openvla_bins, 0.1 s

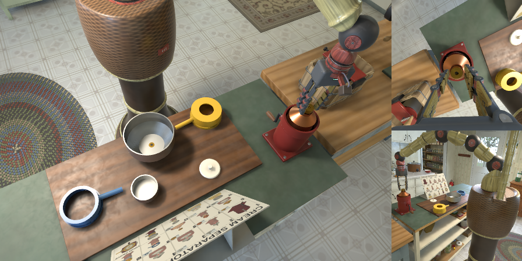R 374 -83 851, -3 53 85, -99 7 -8, 43. Base. Camera 907, 3 -53 -85

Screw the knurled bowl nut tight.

128 128 128 129 110 100 83 128 128 128
